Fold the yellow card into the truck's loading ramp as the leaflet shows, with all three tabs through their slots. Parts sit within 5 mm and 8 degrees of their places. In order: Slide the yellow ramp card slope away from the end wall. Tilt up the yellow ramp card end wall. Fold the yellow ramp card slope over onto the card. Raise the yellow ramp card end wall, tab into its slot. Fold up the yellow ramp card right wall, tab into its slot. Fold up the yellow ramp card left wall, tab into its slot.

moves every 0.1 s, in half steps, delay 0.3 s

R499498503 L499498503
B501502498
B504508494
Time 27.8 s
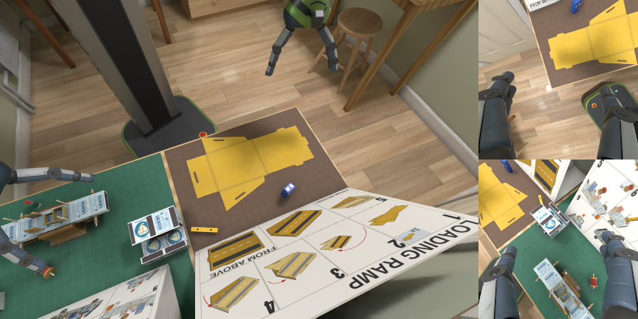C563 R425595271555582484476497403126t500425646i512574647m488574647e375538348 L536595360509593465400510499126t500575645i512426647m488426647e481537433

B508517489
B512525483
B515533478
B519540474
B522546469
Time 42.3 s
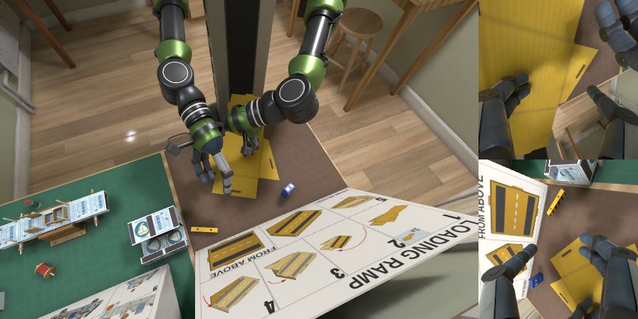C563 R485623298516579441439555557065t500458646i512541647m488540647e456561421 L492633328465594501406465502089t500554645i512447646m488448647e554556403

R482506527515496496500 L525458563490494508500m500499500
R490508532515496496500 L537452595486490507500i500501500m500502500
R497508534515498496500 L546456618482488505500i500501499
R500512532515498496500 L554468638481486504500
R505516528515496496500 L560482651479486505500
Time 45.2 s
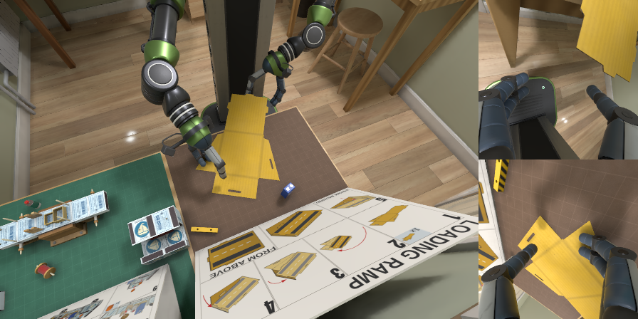C563 R482634313528591469439541567064t500458646i512540647m488539647e457561423 L519653389463580453411455494089t500554645i512447646m488447647e580554470

R500504500i500506501 L498484503503502499500
R501498496498500499500i500506501 L498454511507504500500
R501492488497502501500i500506501m500507501 L494424508510506499500
R498490482 L487406498513508499500
R498490474496502502500 L472400469516510498500
R498490470i500498500m500498500 L459404439518510498500
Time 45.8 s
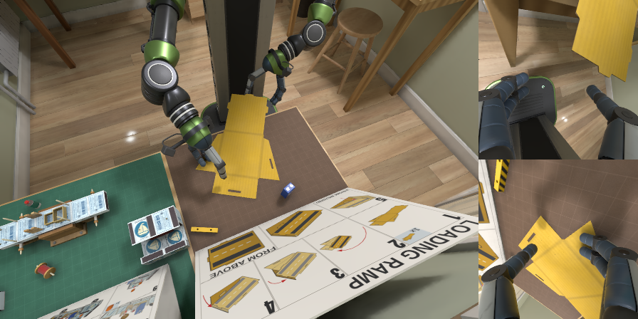C563 R483634312528591469439541567066t500458646i512541647m488541646e457561422 L519650389462581455411455494089t500554645i512447646m488447647e581553472

R499492466496502502500i500496500m500495500 L449416408520512499500
R498494460496502502500 L442432382521512497500
R498496460498502503500 L439450365521512497500
R497498457498502503500 L439466355522512496500
R498500460498502503500 L441484354522514496500
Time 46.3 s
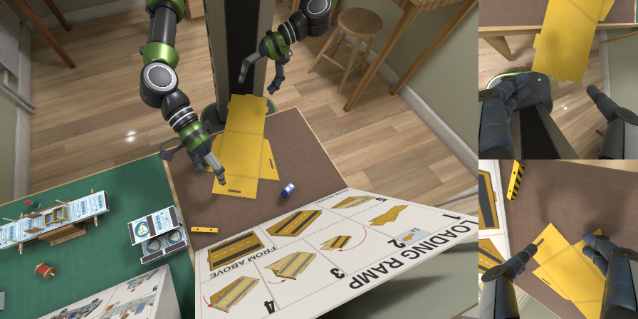C563 R482632307526591467439542567069t500458646i512544647m488545647e457562419 L512630381460586467410457496089t500554645i512447646m488447647e579553472

R500500461495502504500 L444498358521512497500
R499502466 L451510368519512496500
R498502470498502503500 L458520383517510497500
R500504476498502503500i500499499 L468530397515510496500
R500504478 L475540411514508497500
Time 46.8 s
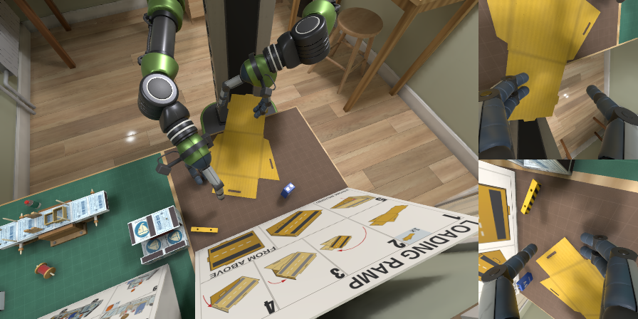C563 R482632298523591465439542567066t500458646i512542647m488542647e457562412 L499624351461591486408460498089t500554645i512447646m488447647e566562439

R503510485 L484540434509506497500
R508516491 L493536464506504499500
R514516497 L501526488
R519510501
R522510500m500501500 L502514504
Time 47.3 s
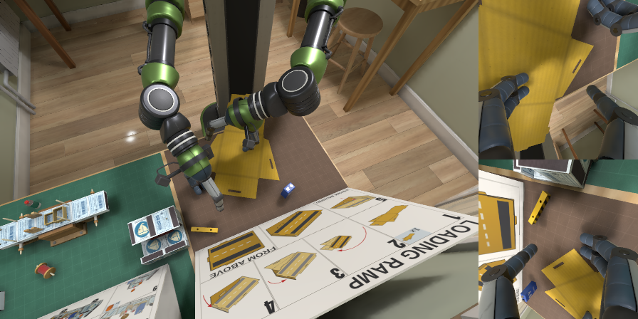C563 R481633292521591463439542567066t500458646i512541646m488542647e457562406 L492631329462593500407462500089t500554645i512447646m488447647e555557407

R520508499
R518508498m500503501 Li500497501m500496501
R514506500m500503501 Li500496501
R513502502m500502502 Li500495501m500495501
R512496503
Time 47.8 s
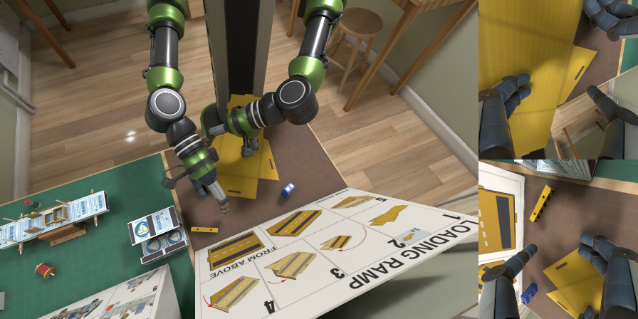C563 R484634291521591463439541567064t500458646i512541646m488539646e457562404 L492633327464593501407464500087t500554645i512450646m488450646e553556402

R513486506494502498500 Lm500495500
R512476511487502498500 Li500495500
R512468518481502499500m500498500
R510466524478502500500m500496500 Lm500494500
R509472523481502499500 Li500495501
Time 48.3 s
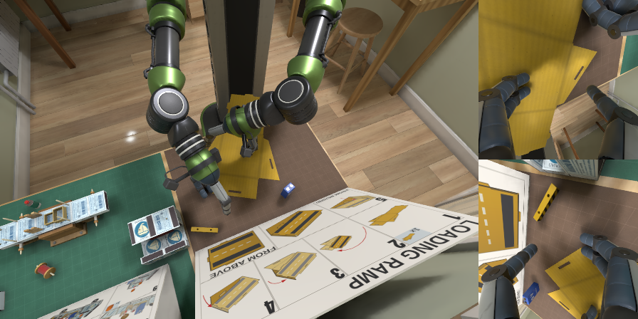C563 R485633290520590462438541567067t500458646i512541646m488544647e458562404 L491633327464593501407464500088t500554645i512449647m488449647e553556403

Rm500495500 Li500495501
hold
Rm500495499
Lm500495500
Rm500495499
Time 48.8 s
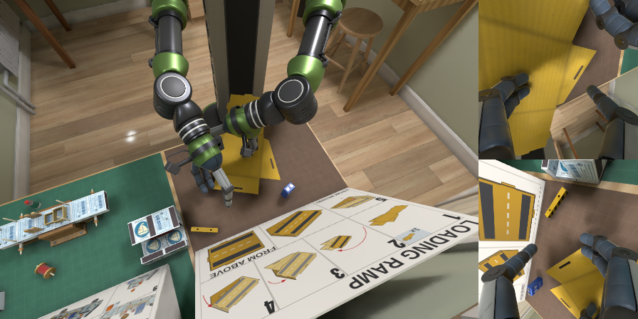C563 R486627292518584450437549560067t500458646i512541646m488543647e457562412 L491633327465594501406465500089t500554645i512447646m488448647e553556403

Rm500495499
Lm500494500
R506498506501500498500m500495500
R508492510494498498500m500495500
R512484515488496499500m500494500
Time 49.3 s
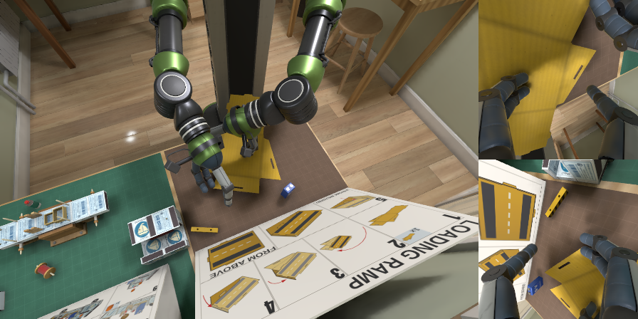C563 R486627292518584449437550560066t500458646i512541646m488542647e457562413 L492633327465594500406465500089t500554645i512447647m488447647e553556403

R513480521484498499500
R512480525486500500500
R510482524489500498500
R508486520
R507492514m500494500
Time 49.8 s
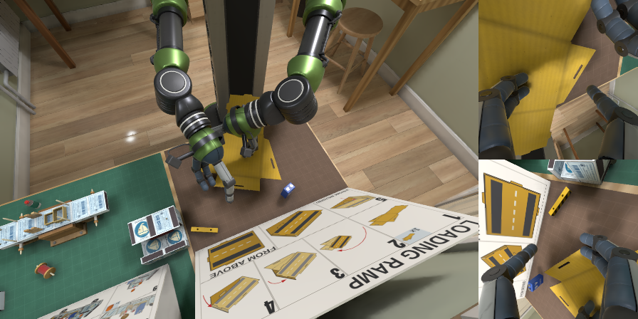C563 R487625294519581445436553556066t500458646i512541646m488542647e456562416 L492633327465594500406465500090t500554645i512446647m488447647e553556403

R502498508
R488502504 Li500498501m500496500
R474504502m500494500
R476502500
Rm500502500 Li500498500
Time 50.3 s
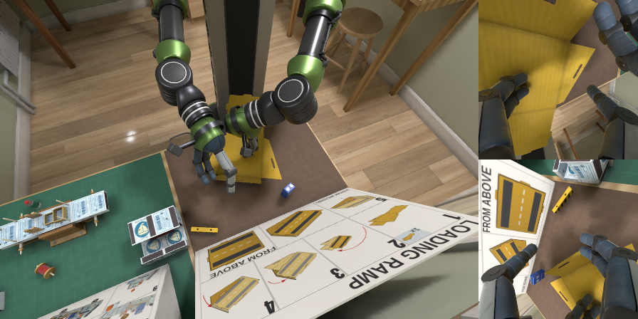C563 R488622297519578441435555552066t500458646i512541646m488541647e456561421 L492633327465594500406465500090t500554645i512446647m488446647e553556403

R494500501m500504500
Rm500505500 Lm500495499
hold
hold
Li500498501
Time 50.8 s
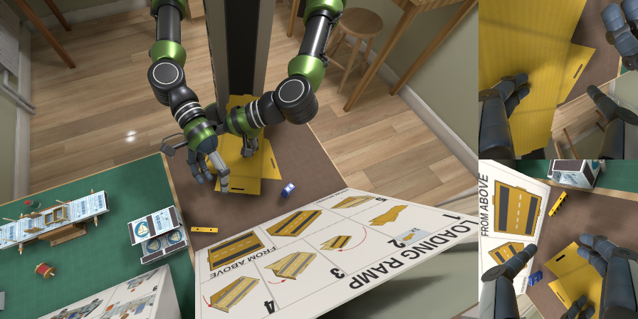C563 R484623297520578441436556553064t500458646i512541646m488538647e456561421 L492633327465594500406465500089t500554645i512447647m488447647e553556403

L501512506i500499501
R491500506504500501500 L501502506
R482502512510498499500 L502492511499500504500m500495500
R480504518514498497500 L510474536496498507500
R483506525515498496500 L521458565491494506500
R489508531515498496500 L533452597485490504500i500501500m500503500
R493510532515498496500 L541456619482488505500m500504500
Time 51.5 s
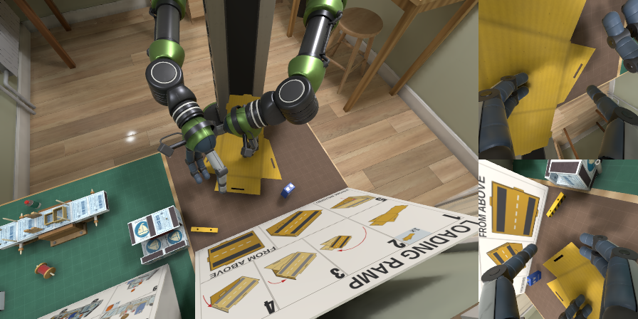C563 R483623298520580443436555554065t500458646i512541646m488541647e457561422 L492633327464593500407464500091t500554645i512446647m488445646e554556403

R500514529515498496500 L548468641479486505500
R504516527517496497500 L555480655479486505500
R506518523516496498500 L561500667477484506500
R507518522514496497500 L564518671475482505500
R509520523515498496500 L562544665473482504500
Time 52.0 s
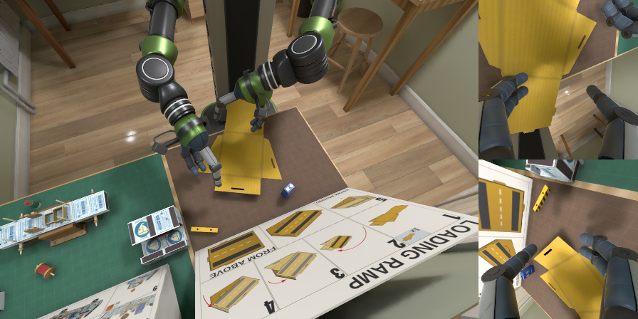C563 R480625304524585453437551559065t500458646i512541646m488541647e457561423 L498625346461592488408461497090t500554645i512446647m488446646e564562433

R509522523515498496500 L559566648474484502500m500501500
R510524521515498496500 L550592616477484502500
R509524516514498497500 L541608578480486501500
R506524509511498498500 L529614536484486499500
R503524502 L517604504487488498500
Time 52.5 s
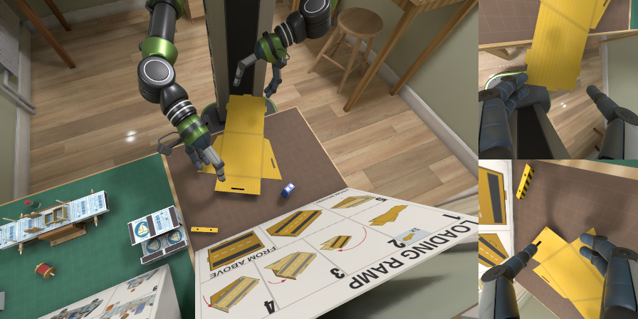C563 R482629309527589463437545563065t500458646i512541646m488541647e458561422 L511630380461586467410457494090t500554645i512446647m488446646e580554471

L508570491489492498500
L504536493
R499506502i500501501
L498502499500500500500
Rm500502501
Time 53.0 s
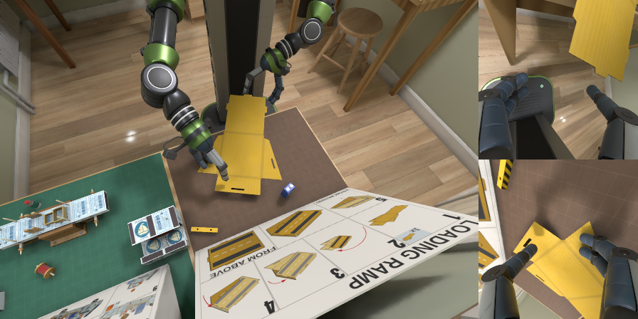C563 R484634311529591470437542566065t500458646i512540646m488540646e457562420 L517652388464581453411455491090t500554645i512446647m488447646e584554468

Rm500503501 L498498499
Ri500503501m500504501
L498500489
Ri500504501 L494500469
Rm500505501 L494488462
Ri500504501 L496466471
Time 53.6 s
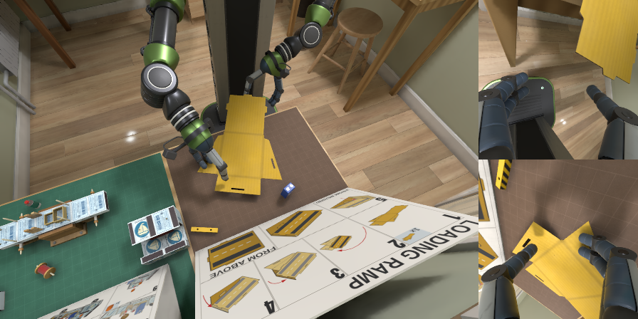C563 R483634311528591470437541566063t500458646i512539646m488539646e457562420 L517653388465581453411455491090t500554645i512446647m488447646e584554468

L498442482
Ri500505501m500506500 L498424484
L496412473t500501500
L495404458
Rm500506500 L493404442
